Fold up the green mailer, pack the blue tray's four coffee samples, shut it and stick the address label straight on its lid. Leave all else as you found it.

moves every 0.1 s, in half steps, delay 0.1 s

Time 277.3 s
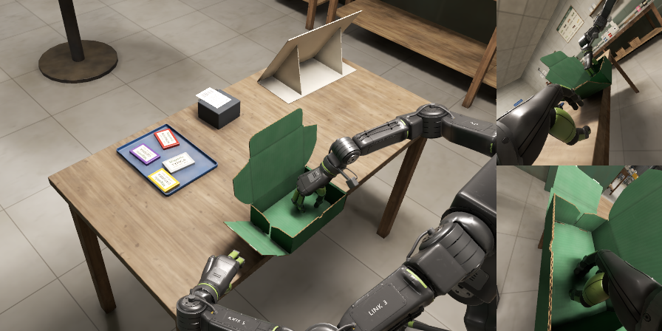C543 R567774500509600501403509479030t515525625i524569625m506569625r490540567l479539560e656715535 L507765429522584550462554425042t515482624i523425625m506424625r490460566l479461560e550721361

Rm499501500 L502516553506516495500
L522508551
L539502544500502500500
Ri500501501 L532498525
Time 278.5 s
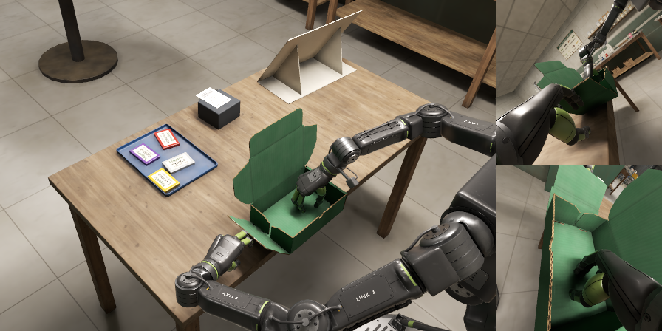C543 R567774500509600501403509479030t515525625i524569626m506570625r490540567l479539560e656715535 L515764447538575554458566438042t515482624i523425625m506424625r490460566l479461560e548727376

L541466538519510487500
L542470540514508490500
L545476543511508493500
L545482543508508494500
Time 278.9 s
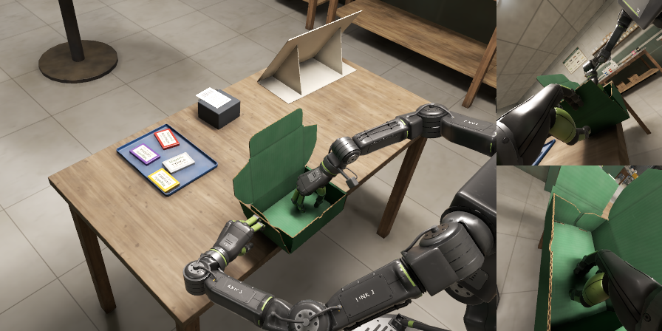C543 R567774501509600501403509479030t515525625i524569625m506570625r490540567l479539560e656715535 L523757456548564560460577449042t515482624i523425625m506424625r490460566l479461560e549730378

L544488541503508497500
L543494543497506501500
Ri500501501 L537502541491506510500
L534510538484506516500
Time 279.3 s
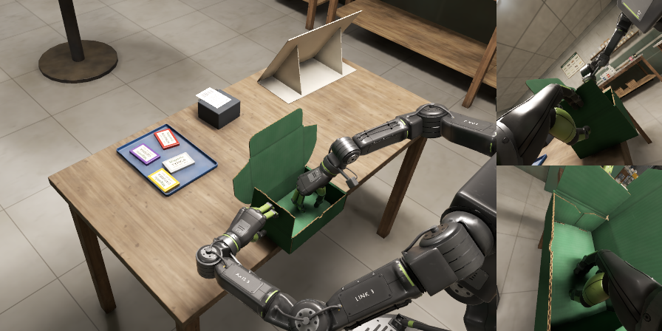C543 R567774501509600501403509479030t515525625i524569625m506570625r490540567l479539560e656715535 L531755464551563559459578453042t515482624i523425625m506424625r490460566l479461560e550733380

L528516536476506522500
Ri500501500 L525526535471506526500
L518532531466506533500i500499501
L514534523463506537500
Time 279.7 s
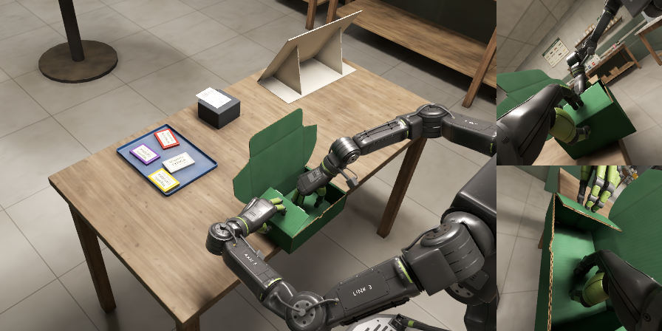C543 R567774500509600501403509479030t515525625i524569626m506570625r490540567l479539560e656715535 L537760472541581542443559442042t515482624i523424625m506424625r490460566l479461560e548731383

L508520513475502526500
L503506503
L501500498499500502500i500501499
hold
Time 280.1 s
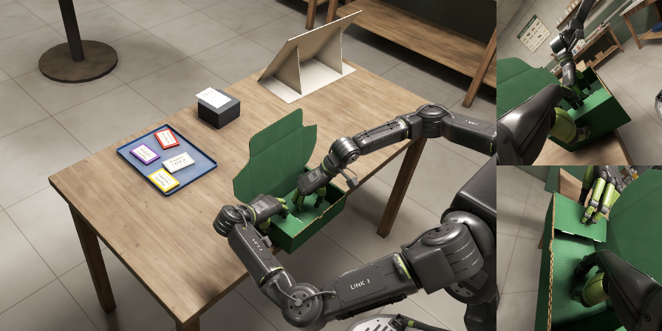C543 R567774500509600501403509479030t515525625i524570625m506570625r490540567l479539560e656715535 L538765473529591528435541436043t515482624i524423626m506423625r490460566l479461560e546727385

hold
L501502498503500499500t500496500i501500500
L500508494503500497500i500499500
L501514496494500505500t500496500
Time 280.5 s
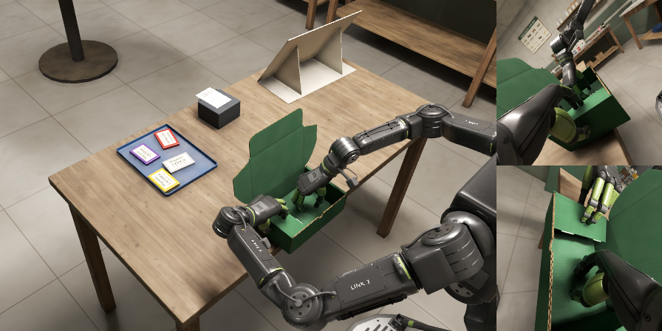C543 R567774500509600501403509479030t515525625i524570625m506570625r490540567l479539560e656715535 L537765473530591530435542437042t515480624i524423625m506423625r490460566l479461560e546727385

L504516499485500514500t500495499i499504500m500504499
L506518502481500519500r500500498l500500499
L504518501481500519500l500500498
L503512499488500513500r500499498
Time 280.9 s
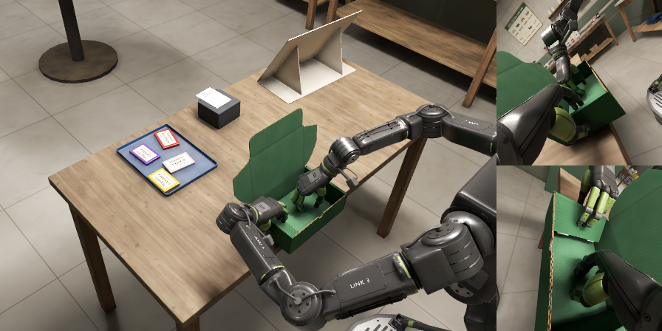C543 R567774500509600501403509479030t515525625i524569625m506570625r490540567l479539560e656715535 L537768473523595522432532434036t515476623i523425625m506425625r490460566l479461559e545726385

hold
Lt500497500i500503500m500503500r500500499
L503504499
Li500504500m500503500l501499499
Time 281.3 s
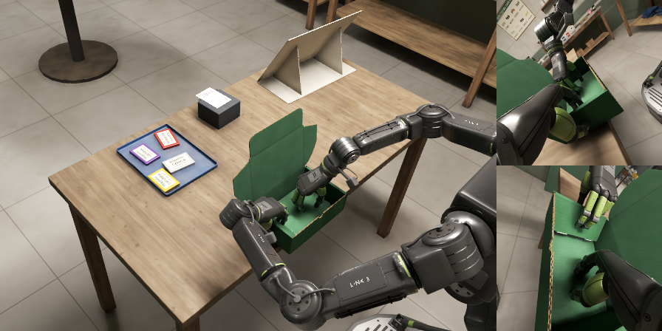C543 R567774500509600501403509479030t515525625i524570625m506570625r490540567l479539560e655715535 L537769472517597518430525433033t515474623i523426625m506426625r490459563l478461558e545725385

Lt500497500m500503500
Ri500500501 Lm500503500
Lt500496500i500504500m500503500
Li500504499
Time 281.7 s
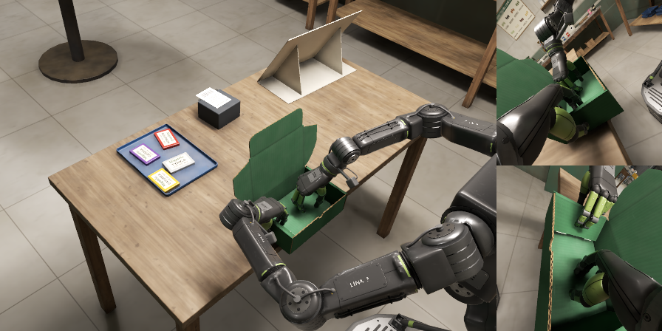C543 R567774500509600501403509479030t515525625i524569626m506570625r490540567l479539560e655715535 L537769472517597517430525433031t515473624i523427625m506428625r490459563l479460557e545725385

Lt500496499
Lm500503499
Ri500501500 Lr500500499l500500499
L501502498
L497502495501500498500
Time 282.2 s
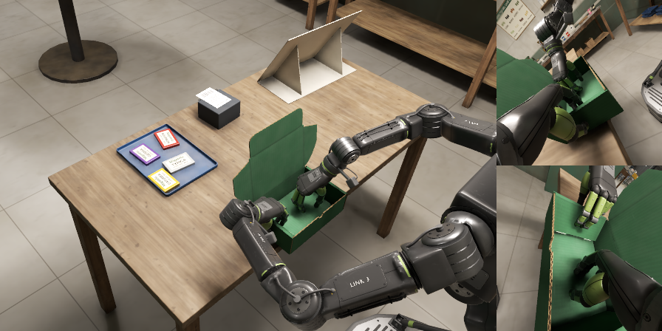C543 R567774500509600501403509479030t515525625i524569626m506570625r490540567l479539560e655715535 L537769472517597517430524433029t515473624i524428625m506429625r490459562l479460557e545725385

L495502494501500496500r500500501l500500501
L494502494501500496500
L492502493501500496500
L492502493
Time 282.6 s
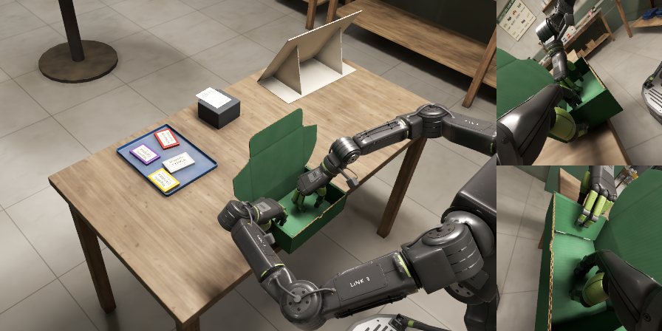C543 R567774500509600501403509479030t515525625i524570626m506570625r490540567l479539560e655715535 L536769472519597518430526433028t515472623i524428625m506428625r490459562l479460556e545725385

L492502493501498496500
L492502493503498497500t500497499i499505499m500505499
Ri500499500 L494502494t500496499r500500499l500500499
Lt500496499i499506499m500506498
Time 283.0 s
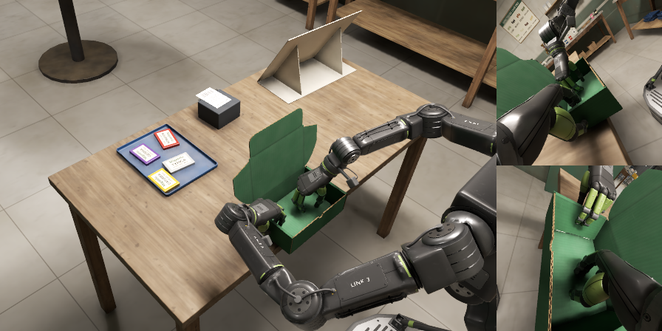C543 R567774500509600501403508479030t515525625i524570626m506570625r490540567l479539560e655715535 L535769471521596520431529434026t515469623i524428625m506428625r490459563l479460557e545726385

L495500494t501496499i500507499m500506498
Lt501495499m500507498
Lt501495499i499507499r500500499l501500499
Lt500494499i499507499m500507499
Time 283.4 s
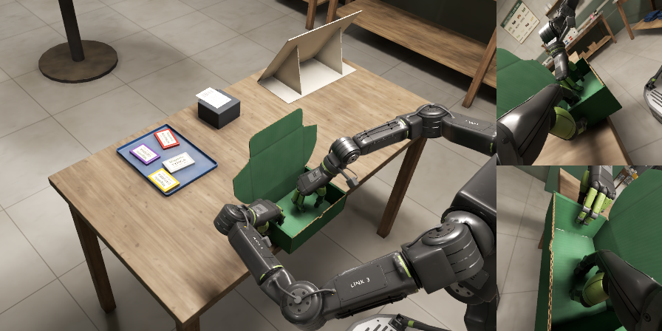C543 R567774500509600501403509479030t515525625i524569625m506570625r490540567l479539560e655715535 L535769471521596520431529434018t516464621i524431625m506431624r490459562l478460556e545726385

Lt500493498i499508498m499507498
Lt500492498i499509498m499508498r500500499
Lt501491497i499510498m499509497l500500499
Lt501490497m500510497
Lt501489496i499511497m500511496r500500499
Lt501488496i499512497
Lt501487495m499512496r500500499l500499499
L497500495506500494500t502486495i498513497
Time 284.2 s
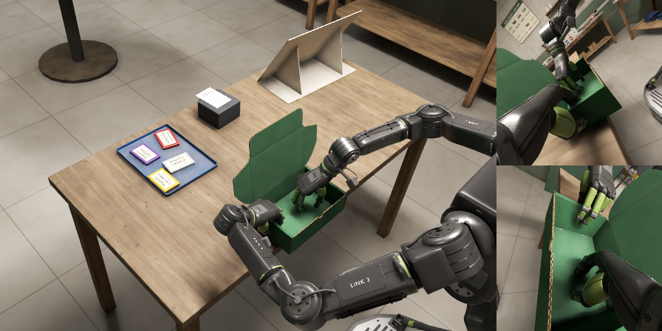C543 R567774500509600501403509479030t515525625i524569625m506570625r490540567l479539560e655715535 L535769471521596520431529433014t516462622i524433625m506432625r490459560l479460554e545726385

L495498494512500487500t502485494i498513496m499513495r499500499
L494496494516500484500t502484494i498514496
L494494494516500484500t502484493i498515495m500514494r500499499l500500499
Lt502483492m500515494
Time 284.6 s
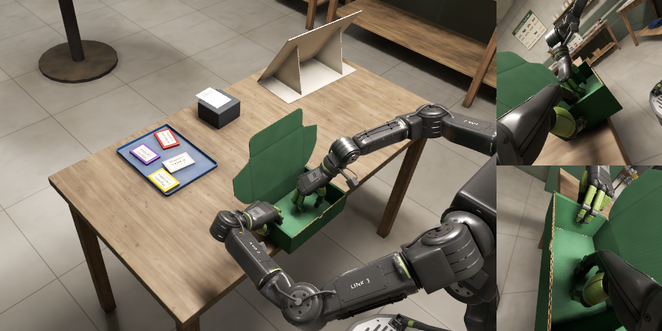C543 R567774500509600501403509479030t515525625i524569625m506570625r490540567l479539560e655715535 L535769471528592527434539436014t516461622i524433626m506432625r490459559l478459554e546728385

L499492497505498497500
L501492498503498499500t502481492i498516495m499516493r500500499
hold
Lt503479490i498517494m499517492
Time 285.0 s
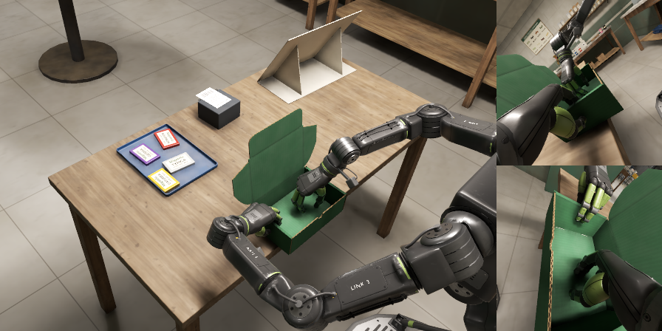C543 R567774500509600501403509479030t515525625i524569625m506570625r490540567l479539560e655715535 L534769470532590531436544437013t515461621i523433626m506433626r490458558l478459553e547729385

hold
Lt503477490i498518494m500518492r500499499l500499499
hold
Lt504476488i498519493m499519491r500500498
hold
Lt504475487i498520493
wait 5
L504492501490500512500
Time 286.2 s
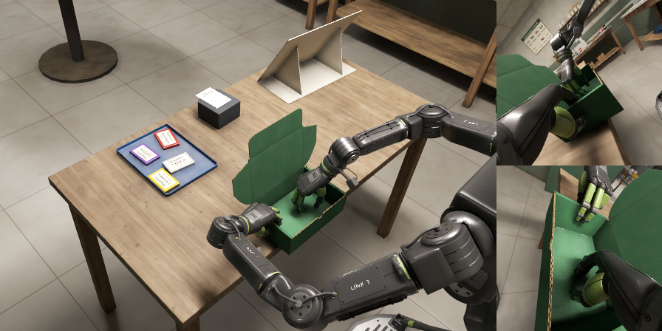C543 R567774500509600501403509479030t515525625i524569625m506570625r490540567l479539560e655715535 L534769470532590531436544437012t516461621i524433626m506433626r490457556l478458552e547729385

L505492504478500523500e491484501
L507492504473500527500
L507494504473500527500
L507498504475500526500
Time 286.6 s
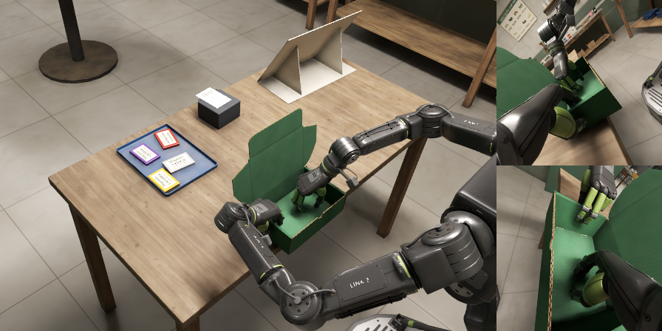C543 R567774500509600501403509479030t515525625i524570625m506570625r490540567l479539560e656714535 L535769471517597516430523432013t516463622i524435625m506435624r490457556l478458552e545726385

L505498504478498523500t504472486i497516494m500516493r499499500l500500499
L502500501487498515500t504470485m500514494
L501500498496500505500
L497500495507500492500t504468484i498513496
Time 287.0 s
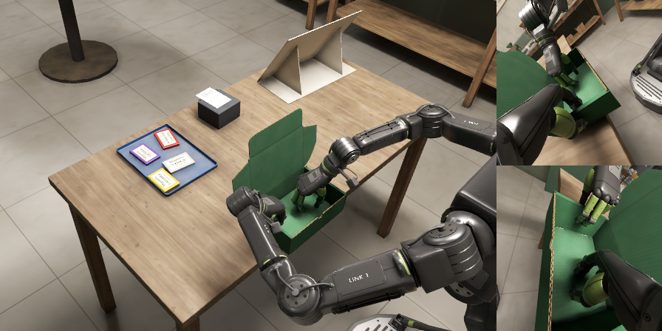C543 R567774500509600501403509479030t515525625i524570625m506570625r490540567l479539560e655715535 L535769471504600505429506430013t516465623i523437624m507436623r489457556l478458551e543722387

Ri500499500 L496498492516500482500
L494496492521500479500
Ri500499500 L494496494522500477500
L494494494522500477500t504471484i499516494
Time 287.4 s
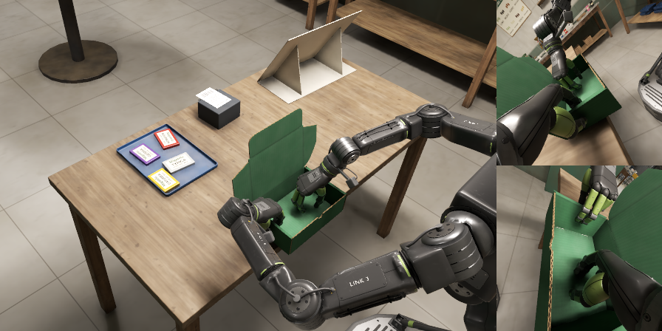C543 R567774500509600501403509479030t515525625i524569625m506569625r490540567l479539560e655715535 L535769471517597517430524432013t516463622i523435625m507435624r489457556l478458551e544724385

L495492494521500479500
L497492497515500486500t503473486i498518494m499517492
hold
hold
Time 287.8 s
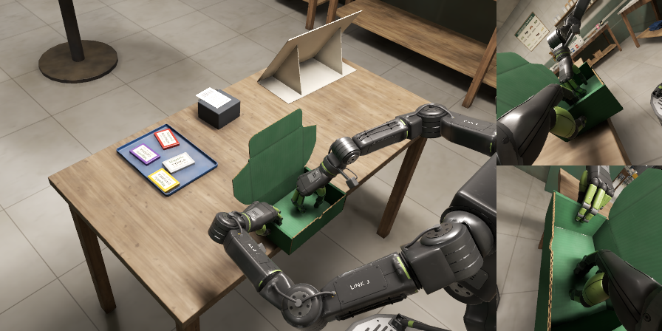C543 R567774500509600501403509479030t515525625i524569625m506569625r490540567l479539560e655715535 L534769470528592527434539436012t516461621i524434625m507434625r489457556l478458551e546728385

hold
hold
L504494501491500510500
Ri499499501 L507498504481498521500
L508500507475498526500
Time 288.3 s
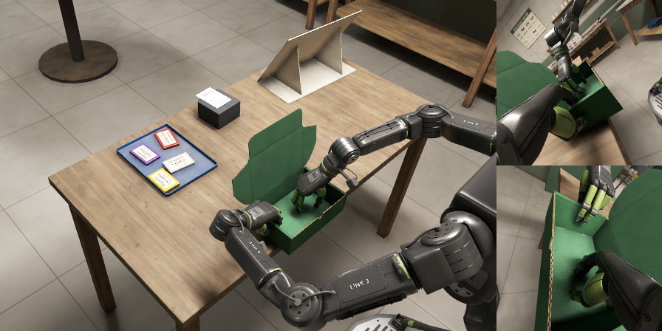C543 R567774500509600501403509479030t515525625i524569625m506569625r490540567l479539560e656715535 L534769470524594523432533434012t516461622i524434625m507434625r489457556l478458551e546727385

L509504505475500526500
L509510505473500525500
L507516504473500527500t504471485i498516495m498515494
Ri500498499 L507520504472500529500
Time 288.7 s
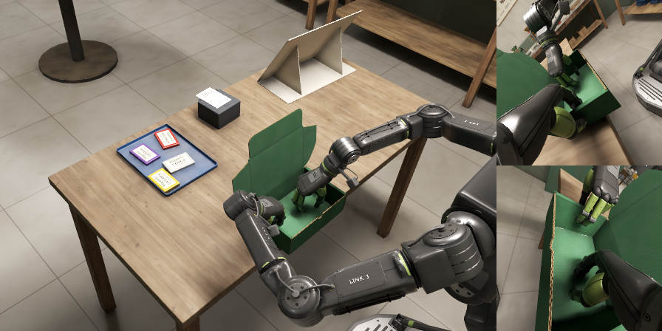C543 R567774500508600501403508479030t515525625i523570626m506569625r490540567l479539560e655714535 L535769471505600505429507430013t516464623i523437624m507436623r489457556l478458551e543722386

L506522502473500527500t504468484i498513496m499513496
L503524499480500517500t504468484i498514495m500514495
hold
hold
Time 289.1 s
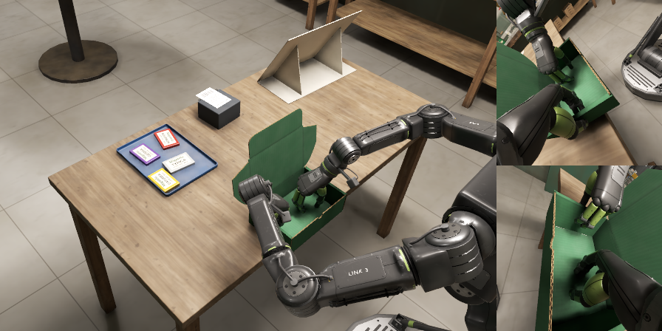C543 R568774500508600501403508479031t515525625i524570625m506569625r490540567l479539560e655715534 L536769472491599492429488431014t516468624i523439623m506438622r489457556l478458551e542720390

hold
Ri499497500
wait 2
Ri500496499 L496514492504500495500
L495506490513500485500
L493502489517502480500
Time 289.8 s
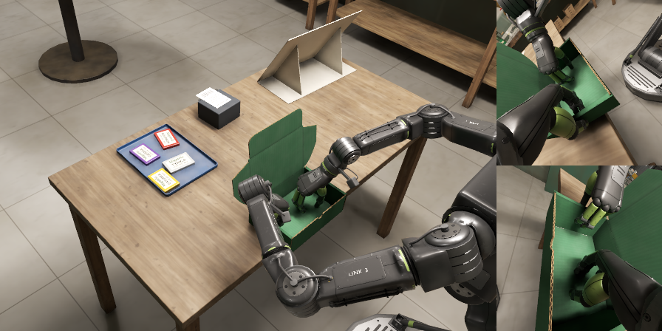C543 R567774500508600501403508479030t515525625i523570626m506569625r490540567l479539560e655715534 L536769472491599493429489430014t516468624i523440623m507438622r489457556l478458551e542720390

L495496490519502479500
L494494492521500479500
L496494492522500477500t503471486i498517494m498516493
Ri499499501 L496492492522500477500
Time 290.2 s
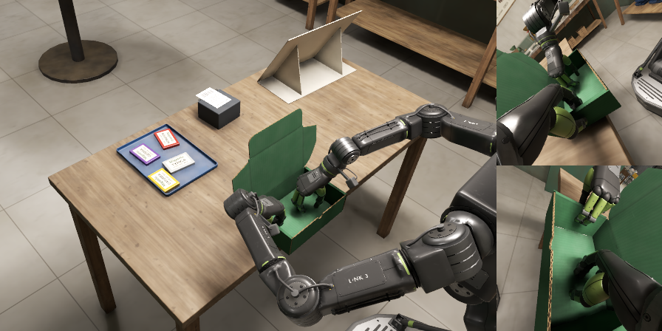C543 R567774500509600501403509479029t515525625i524568625m506569625r490540567l479539560e655715535 L535769471509599509429513431013t516464623i523437624m507436624r489457556l478458551e543722386

L495492494524500478500
L495492494522500477500t504473487i497518493m500517491
L495492494519500481500
Ri500501500 L497492497514500488500
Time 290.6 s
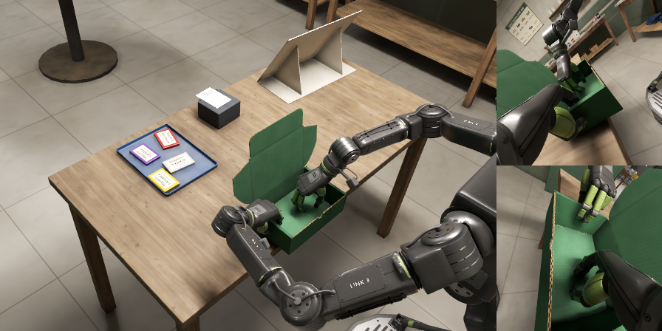C543 R567774500509600501403508479029t515525625i523568625m507569625r490540567l479539560e655714535 L534768470525594524433535434009t516462622i524437625m506437624r489457556l478458551e545726384

Ri500501500 Lt503477489
hold
Lt503474488i497520492m498519490
Ri500502501
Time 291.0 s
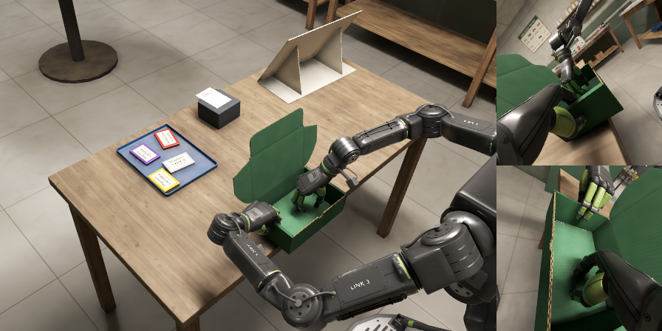C543 R567774500508600500403508479029t515525625i523568625m507569625r490540567l479539560e656714535 L534768470530591529435542437004t516460621i523441624m507440623r489457556l478458551e546727385

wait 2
Ri500502501
Ri500503501
hold
L502492501500500500500
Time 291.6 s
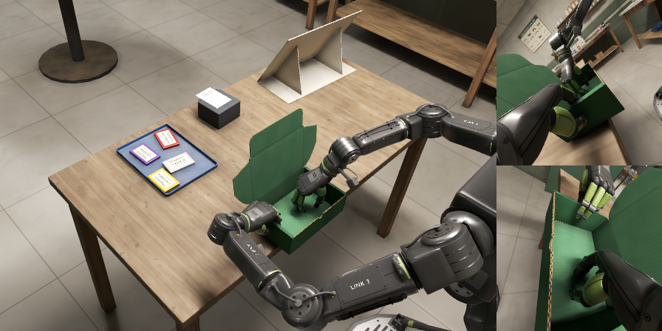C543 R567774500509600500403508479029t515525625i524568625m507570625r490540567l479539560e656714535 L534768470530591529435541436004t517461622i525442624m510441623r489457556l478458551e546727385

L504498501494500506500
Ri500504501 L506504502487500515500
L508510502484500516500
L506516502486500512500
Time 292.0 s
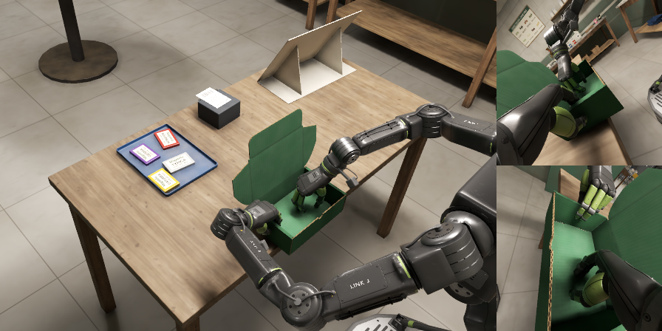C543 R567774500509600501403509479030t515525625i523568626m507570625r490540567l479539560e656714535 L534769471522595523432532434004t517461622i525442624m510442623r489457556l478458551e545726384

L506524502489502507500t503473487i495516493m495517490
L504530501492502504500
Ri501503500 L504534501t502470484i496514494m496513494
L504538501
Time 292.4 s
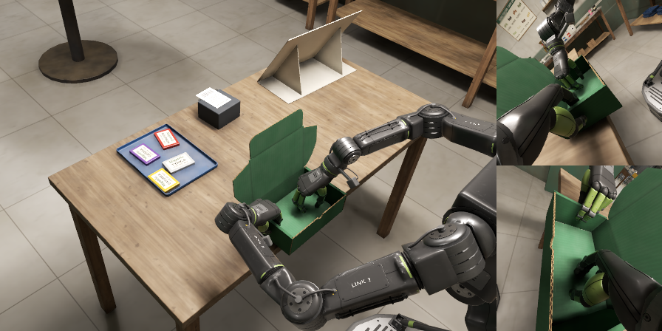C543 R568774500509600501403509479030t515525625i523570626m507570625r490540567l479539560e655715535 L534769471517597519431525433003t517460622i523442624m508441623r490457556l478458550e545725385

L504538501
hold
Ri500502500
hold
Ri500501501
Ri501501501
hold
Ri501501501
L504530501492498498500t502478490i499512496m499511495
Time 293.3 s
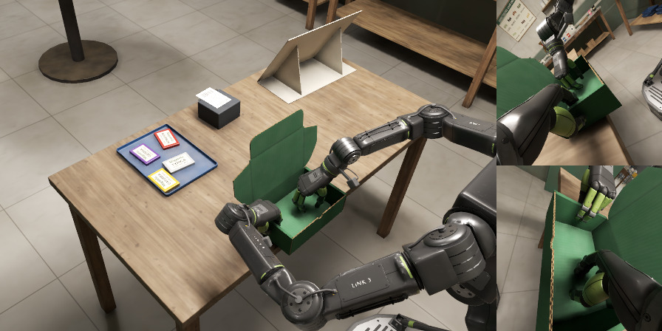C543 R568774500509600501403509480030t515525625i524570625m506570625r490540567l479539560e655715534 L534770470517597519430526433003t517459621i523441624m507441624r490456556l478458551e545725385

Ri500500501 L496502492486494491500t501492497i500504498m500504498
L491466482479488485500t500501500i500499500m500499500
Ri500501500 L493434477478480485500t501503500i499497500m500498500
L507418479483478488500t500506500i499497500m500497499
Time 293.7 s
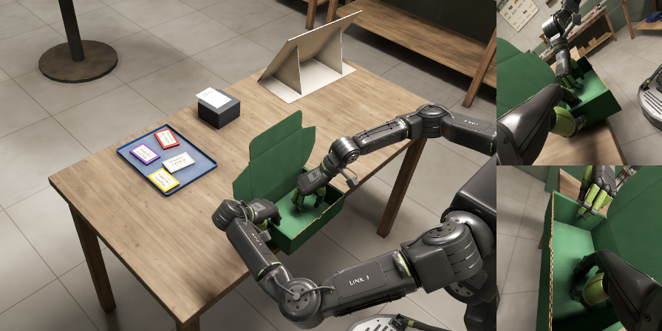C543 R567774500509600500403508479030t515525625i524570626m506570625r490540567l479539560e655715535 L533765469523597511436523426007t517459621i523437625m507436626r489456556l478458551e544723385

L530458493496484501500t499515502i500491500m499493499r500502504l501502504
L539508514509496511500t499514502i501492500r500501504l501501503
Ri500499500 L516548524515516513500t499511502i501495500r500501504l501502506
L485562521517530512500r500500504l500500503
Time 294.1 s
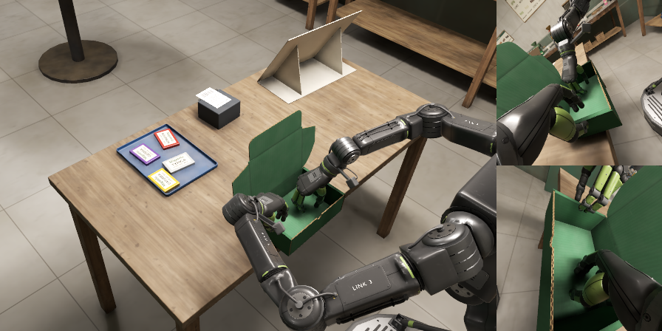C543 R567774500509600501403509479031t515525625i524571626m506570625r490540567l479539560e656714535 L538761469519597512441521422029t516474623i523429625m506429625r489458560l478460554e543719378

L482544511513524506500t499503501r501503504l500500502
Ri500498500 Lr501502504l500500502
hold
hold
